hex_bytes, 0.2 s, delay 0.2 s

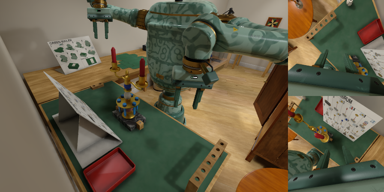R -211 132 747, 1 93 -36, -100 0 -2, 41. L 143 264 365, 0 100 0, -99 0 12, 50. Base. Camera 546, 1 54 84, 100 -3 0

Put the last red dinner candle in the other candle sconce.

7B38847D07E280785CA128008008008008008008B3800800800
